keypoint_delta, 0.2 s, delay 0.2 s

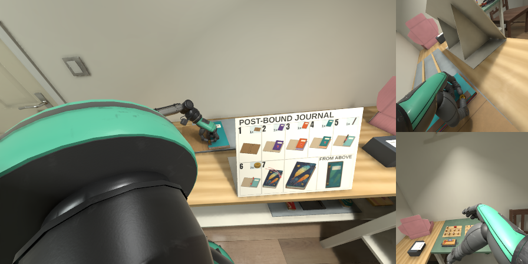R 513 -37 -268, 34 60 73, 94 -24 -24, 96, tips 15 -12 123, 21 106 124, 4 106 125, -13 107 122, -28 104 102. L 22 503 493, 4 99 -14, -97 7 21, 3, tips 18 -33 106, 18 -58 108, 7 -45 63, -10 -42 57, -22 -42 51. Base. Head 58 38. Camera 532, -5 65 75, 100 8 0

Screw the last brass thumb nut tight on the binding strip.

R501500500 L507499500493500506478501493t500499499i500502499m500500501r500500500l500500499 B500500500 E499500
